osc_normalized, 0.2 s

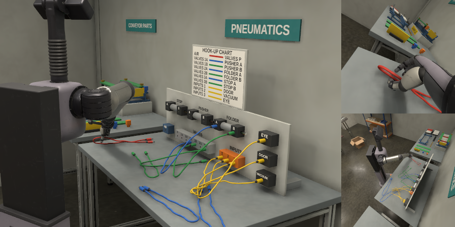R 549 230 881, -3 23 -97, 82 56 10, 14, tips 14 21 103, 13 58 105, 6 36 58, -9 34 51. Base. Camera -984 -1077 1488, 84 49 -23, 51 -86 1

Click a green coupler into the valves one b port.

[0.000, 0.000, 0.000, 0.000, 0.000, 0.000, -0.34, -0.012, -0.037, -0.004, -0.005, 0.025, -0.009, 0.005, -0.008, 0.017, 0.000, -0.009, 0.013, 0.000, 0.000, 0.000]
